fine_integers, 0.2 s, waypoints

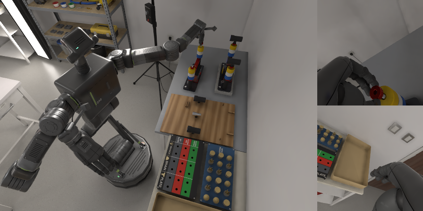R 382 -305 450, 0 0 -100, 100 0 0, 96, tips 15 -12 123, 21 106 124, 4 106 125, -13 107 122, -28 104 102. L 297 839 252, 4 3 -100, 34 -94 -1, 13, tips 15 -27 124, 25 -59 126, 6 -52 125, -10 -43 56, -22 -42 51. Base. Camera 743 -406 1126, -36 50 -79, 84 53 -5
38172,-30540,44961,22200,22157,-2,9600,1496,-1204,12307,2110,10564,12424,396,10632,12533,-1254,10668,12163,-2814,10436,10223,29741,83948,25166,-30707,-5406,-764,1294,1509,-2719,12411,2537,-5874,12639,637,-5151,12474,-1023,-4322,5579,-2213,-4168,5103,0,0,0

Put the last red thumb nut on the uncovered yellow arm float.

38174,-30550,44958,22202,22155,16,9600,1492,-1200,12307,2112,10562,12425,393,10631,12533,-1256,10666,12164,-2815,10434,10224,29700,83982,24931,-30707,-5417,-755,0,1918,-4587,11929,2014,-3774,11731,672,-5300,12551,-1073,-4281,5527,-2174,-4164,5101,0,2,0
